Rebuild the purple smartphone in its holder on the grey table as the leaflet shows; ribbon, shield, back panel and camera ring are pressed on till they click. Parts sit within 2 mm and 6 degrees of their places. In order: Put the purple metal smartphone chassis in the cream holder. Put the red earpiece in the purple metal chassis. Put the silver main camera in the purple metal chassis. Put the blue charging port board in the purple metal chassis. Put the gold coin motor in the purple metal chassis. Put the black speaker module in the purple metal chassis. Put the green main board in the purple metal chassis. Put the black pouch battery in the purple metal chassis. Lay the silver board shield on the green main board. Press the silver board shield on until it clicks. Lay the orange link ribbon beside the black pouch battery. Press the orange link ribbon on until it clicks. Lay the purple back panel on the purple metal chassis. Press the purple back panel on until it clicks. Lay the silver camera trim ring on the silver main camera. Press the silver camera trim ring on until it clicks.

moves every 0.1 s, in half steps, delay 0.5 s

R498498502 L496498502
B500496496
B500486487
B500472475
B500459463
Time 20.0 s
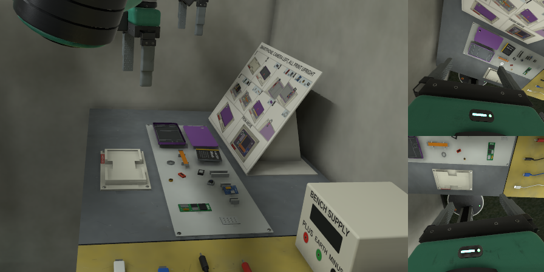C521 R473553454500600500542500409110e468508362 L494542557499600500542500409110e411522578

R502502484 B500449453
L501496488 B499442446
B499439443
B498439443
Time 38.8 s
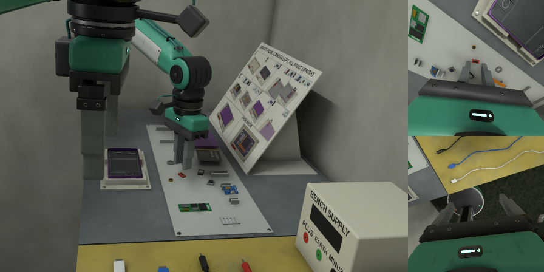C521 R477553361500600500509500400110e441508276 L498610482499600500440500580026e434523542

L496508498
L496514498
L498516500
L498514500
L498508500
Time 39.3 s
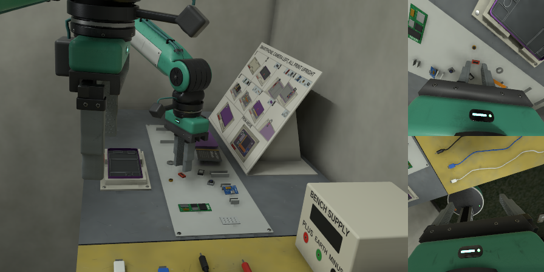C521 R477553361500600500509500400110e441508275 L498610482500600500440500580026e434524541

L498504500
hold
hold
L498498500500500500492
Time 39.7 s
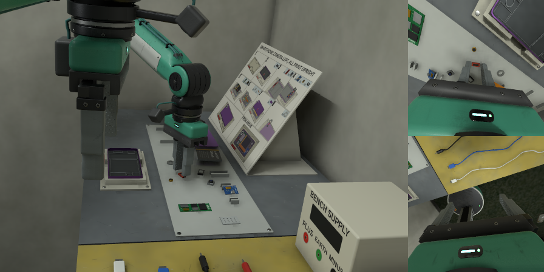C521 R477553361500600500509500400110e441508276 L498613481499600500440500580026e434525540

hold
hold
hold
L500492502
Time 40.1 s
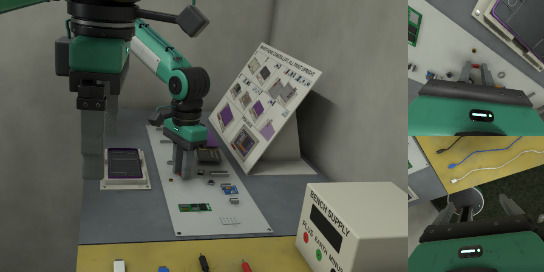C521 R477553361500600500509500400110e441508276 L497614481500600500440500580026e434525540

L498484502
L489474505500496500500
L477468509500490500500
L460470518500474500500
L443476524500456500500
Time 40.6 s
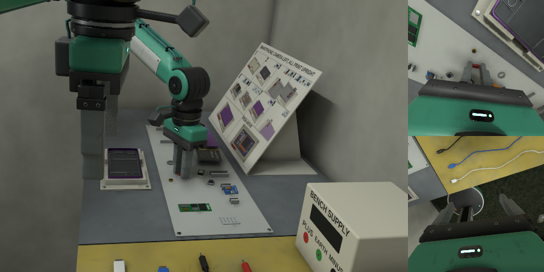C521 R477553361500600500509500400110e441508276 L498614481499600500440500580019e434525540

L428482532500440500500
L419488537500432500500e438488547
L413494539500428500500
L413496539500428502500
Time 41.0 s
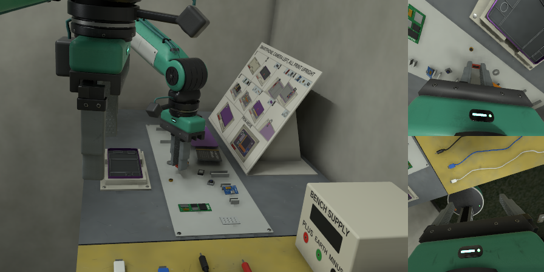C521 R477553361500600500509500400110e441508276 L493608483500600500433500574019e430523545

L420500535500432502500
L430502530500440500500
L443504524500450500500
L454504519500462502500
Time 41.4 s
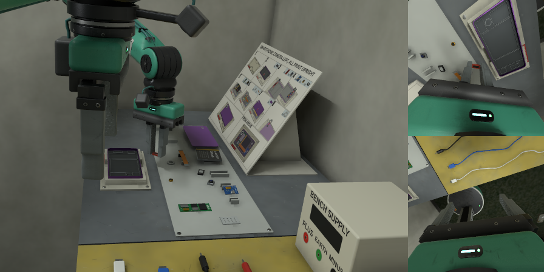C521 R477553361500600500509500400110e441508276 L477606490500600500406500535019e417521555

L466506514500476502500
L477508509500488500500
L487510505
L494508501500498500500
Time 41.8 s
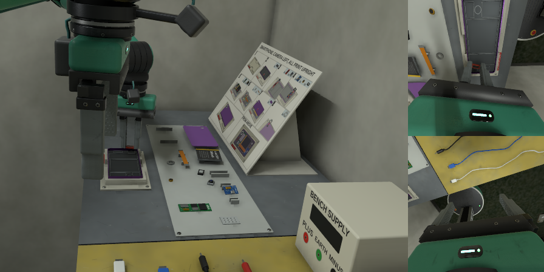C521 R477553361500600500509500400110e441508276 L462606497500600500400500491019e404519562

L498506500
hold
hold
hold
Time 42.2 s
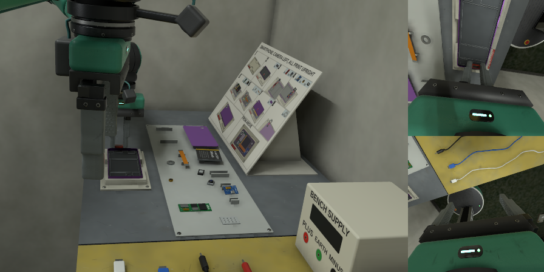C521 R477553361500600500509500400110e441508276 L457608499500600500402500479019e400518564

L498500500
L498504500
L498506500
L498508500502500500500
L498506500
L498504498
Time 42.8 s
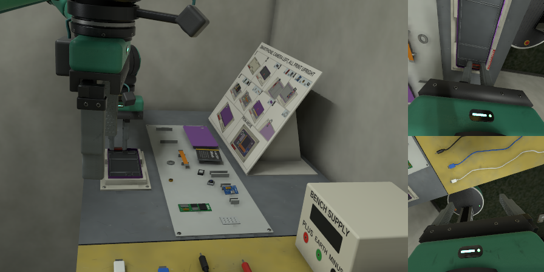C521 R477553361500600500509500400110e441508276 L457609500500600500402500478019e400518563

hold
hold
hold
L498500500500500500503
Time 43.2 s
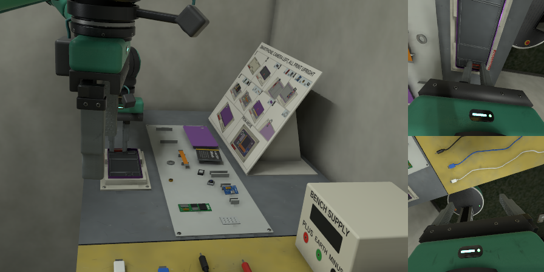C521 R477553361500600500509500400110e441508276 L457611500500600501402500478019e400519563

hold
L498494500
L498486500
L508480497500498500500
L525476489500490500500
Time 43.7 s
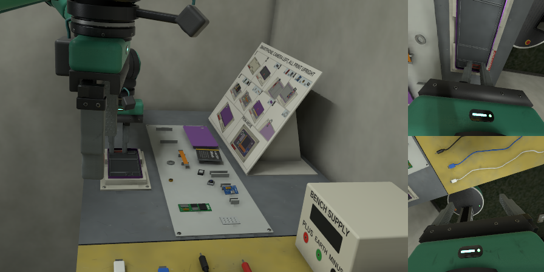C521 R477553361500600500509500400110e441508276 L457611500500600501402500478022e400519563

L549478477500478500500
L570482468500464500500
L583490463500454500496
L591492460500450500500e566534451
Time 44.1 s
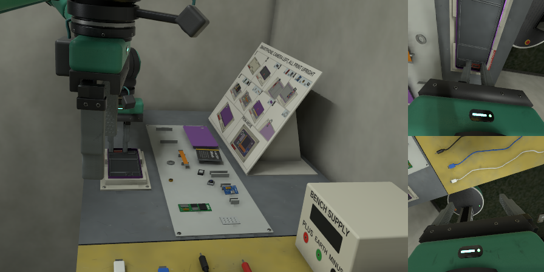C521 R477553361500600500509500400110e441508276 L458609499499600501403500478022e401519563

L593496458500448500497e569532445
L595496458500448498500
L593498458500448498500
L593500458500448498500
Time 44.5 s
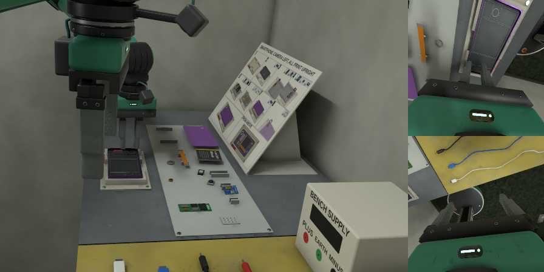C521 R477553361500600500509500400110e441508276 L469606494499600501409499459022e410524557

L589502462500450498500
L583502463500452498500
L568504469500460498500
L553506478500472498500
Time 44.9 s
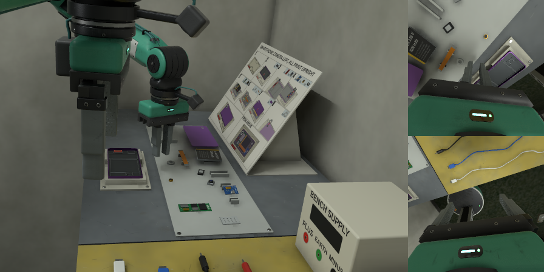C521 R477553361500600500509500400110e441508276 L489605486499600500431499428016e424531544

L534508486500484498500
L517510494
L506508499
L500506502
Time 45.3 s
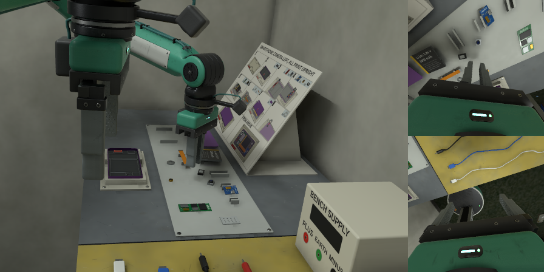C521 R477553361500600500509500400110e441508276 L510606477499600500464500407016e435535529

hold
hold
hold
L498502500
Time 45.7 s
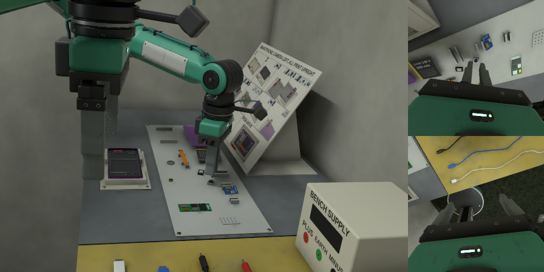C521 R477553361500600500509500400110e441508275 L515609474500600500471500404016e438536524

L498508500
L498514500500498500500
L498516500
L498514500
L498508500
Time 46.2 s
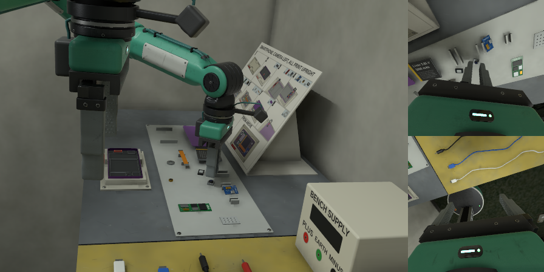C521 R477553361500600500509500400110e441508275 L515609474500600500471500404016e438537524

L498504500
hold
hold
L498498502500500500492
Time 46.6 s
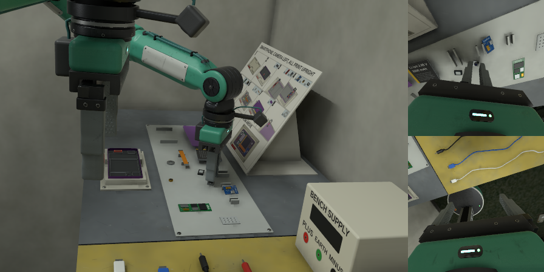C521 R477553361500600500509500400110e441508275 L515613474500600500472500404016e438538523

hold
hold
hold
hold
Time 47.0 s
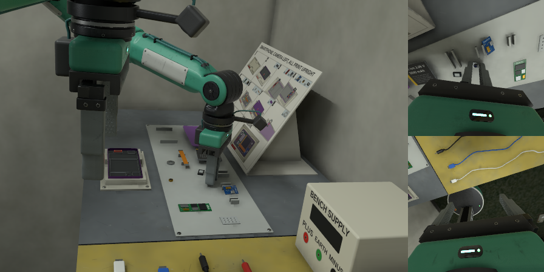C521 R477553361500600500509500400110e441508275 L515614474500600500471500404016e438538522

hold
L498492500
L496482502
L485472508500498500500
L470468515500494500500e486488533
L451472527498488500500
L431476539500480500500
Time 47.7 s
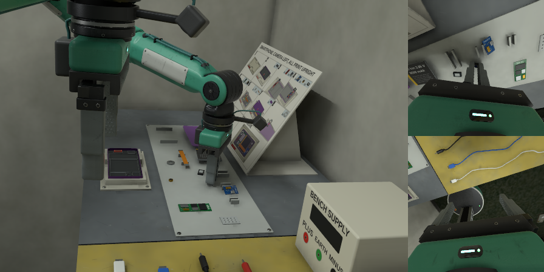C521 R477553361500600500509500400110e441508275 L515613474500600500471500404009e438538523

L414484547500474500500
L406488550500472500500
L401494553500470502500
L401496553500470502500
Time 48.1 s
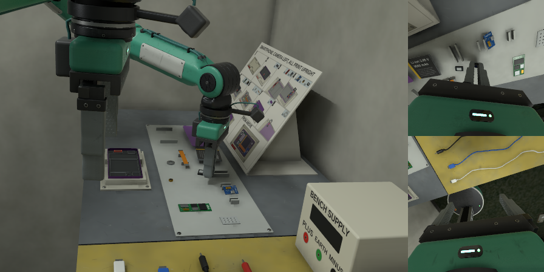C521 R477553361500600500509500400110e441508275 L511608476500600500474500403009e434536530

L406500552498472502500
L412502549498474500500
L425504540500478500500e443474542
L440504532500482502500
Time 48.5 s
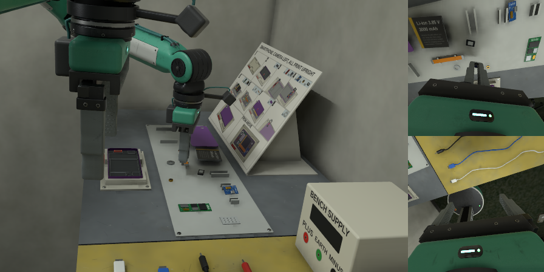C521 R477553361500600500509500400110e441508275 L493605486500600500493500400009e418535544

L455506523500488502500
L468508517500494500500
L481510508500498500500
L494510503
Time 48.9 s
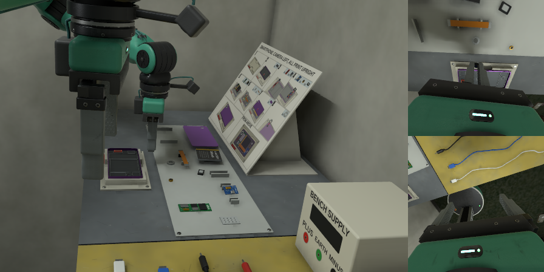C521 R477553361500600500509500400110e441508276 L472605498500600500515500401009e402530556

L498506500
L498502500
hold
hold
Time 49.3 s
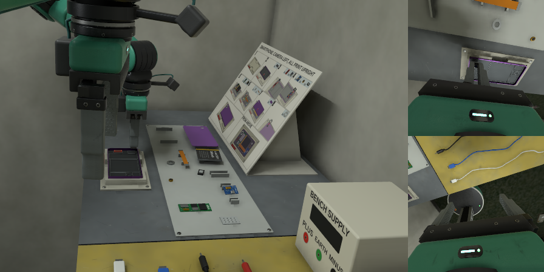C521 R477553361500600500509500400110e441508276 L465607501500600500521500402009e396528559

hold
L498500498
L500504498502500500500
L500506500
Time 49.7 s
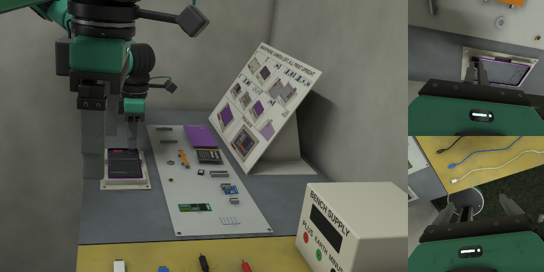C521 R477553361500600500509500400110e441508276 L465608502500600500521500402009e396528559

L500506500
L498506500
L498504500
hold
hold
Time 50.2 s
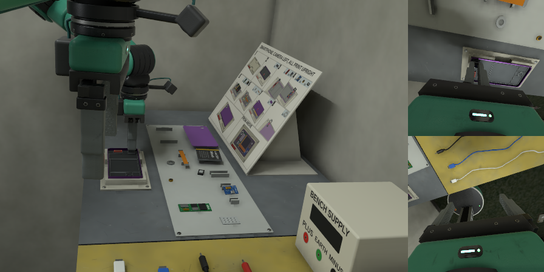C521 R477553361500600500509500400110e441508276 L465609502499600501521501402009e397529558

hold
L498498502500502500500
L496496502
L496496500500502500500
hold
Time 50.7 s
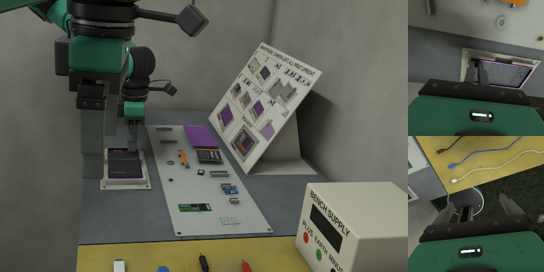C521 R477553361500600500509500400110e441508276 L465610501499600501521501402009e397529558

L498500500
hold
L498502500
hold
hold
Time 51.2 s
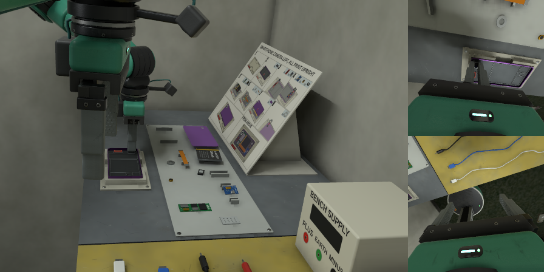C521 R477553361500600500509500400110e441508276 L465609502499600500519501402009e397529558

L500498500
L500496500500498500500
hold
hold
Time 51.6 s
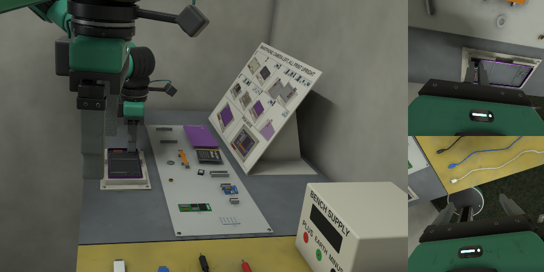C521 R477553361500600500509500400110e441508276 L465610502499600501519501402009e397529558

L498500500
L498502500
hold
hold
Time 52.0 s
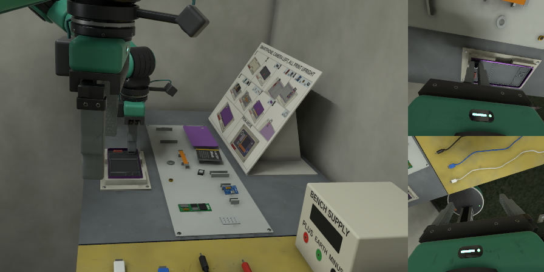C521 R477553361500600500509500400110e441508276 L465610502499600500520501402009e397529558

hold
L498500500500500498504
hold
L498494500
L500484500
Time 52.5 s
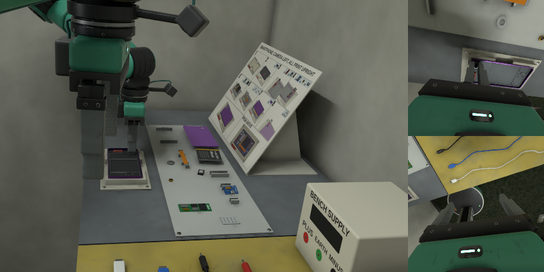C521 R477553361500600500509500400110e441508276 L465610502499600500520501402009e397529558

L511478493500506502500
L528478481500516504500
L552482468500532504505
L573486458499550506500
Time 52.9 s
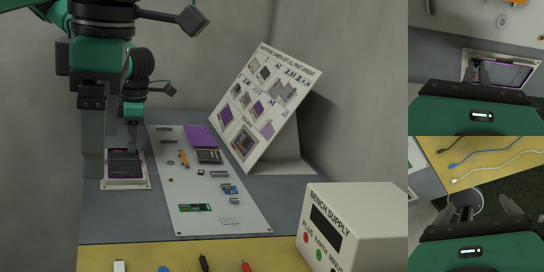C521 R477553361500600500509500400110e441508276 L465610502500600501520501402013e396529558

L584490449499562510509
L589494446499568512500
L591494446501570510509
L592496448503568508500
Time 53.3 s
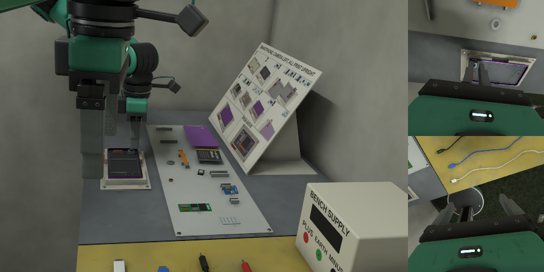C521 R477553361500600500509500400110e441508276 L471606498498600500508501400018e403530556

L592498448505568509503
L592500448505570509500
L592500450505568507500
L588502453507564507500
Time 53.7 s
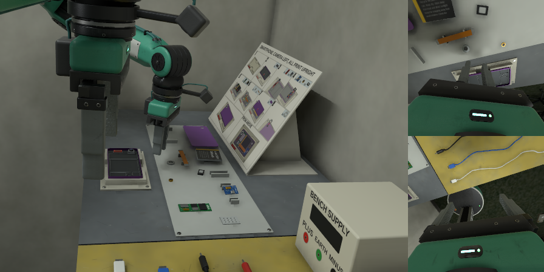C521 R477553361500600500509500400110e441508276 L488605489491600501467498406036e423533542

L575504460508556505500e571472407
L560504470506544503500
L540506482504526500500
L519512490
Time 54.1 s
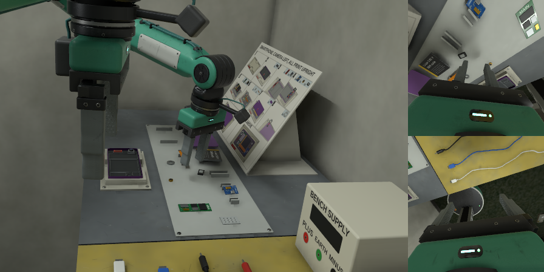C521 R477553361500600500509500400110e441508276 L508605477486599510425496434039e444531523

L506510497500502498500
L500506500
L498502502
hold
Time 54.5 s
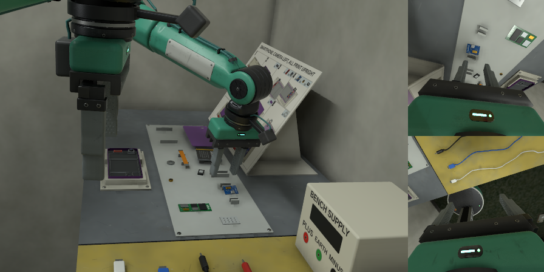C521 R477553361500600500509500400110e441508275 L523606470487597519406495465039e455527507

hold
hold
hold
hold
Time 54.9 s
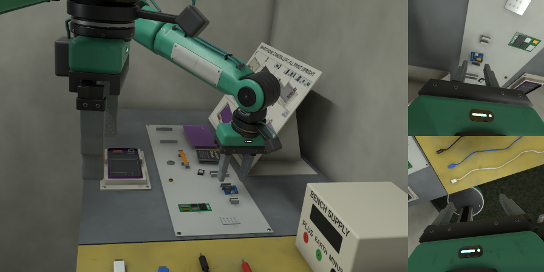C521 R477553361500600500509500400110e441508275 L525608469488597520406495467039e456527504

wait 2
L496502504500500498500
L496506504500498496500
L496510504501496494500
L496512504501496494500
L493514505
L496512504500498498500
hold
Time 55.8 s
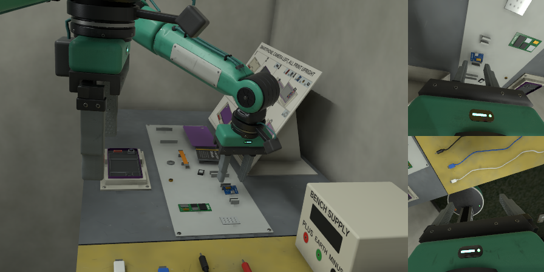C521 R477553361500600500509500400110e441508275 L525609469489597520406497467039e455528505

L498500502
hold
L498500502500500500490
hold
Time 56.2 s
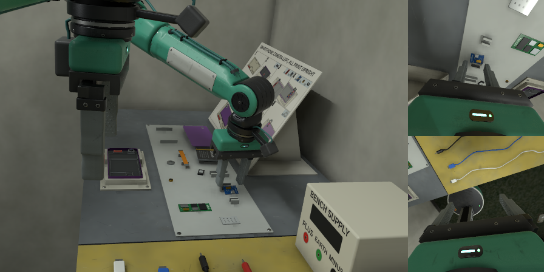C521 R477553361500600500509500400110e441508275 L524612469491598520406499465039e454529506

hold
hold
hold
hold
